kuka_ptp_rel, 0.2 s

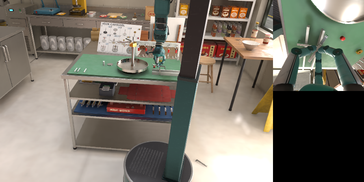R joints 79 31 51 4 -112 13, 157 -418 883, -4 -16 -99, -1 -99 16, 3, tips 0 -15 152, 6 4 149, -6 4 149. Torso joints 835. Base. Camera -189 1199 1558, 27 -83 -49, -94 -33 4

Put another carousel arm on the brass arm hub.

PTP_REL {A1 -5.16, A2 -0.84, A3 2.45, A4 -11.39, A5 -0.55, A6 -17.89}
GRIP(0.0)
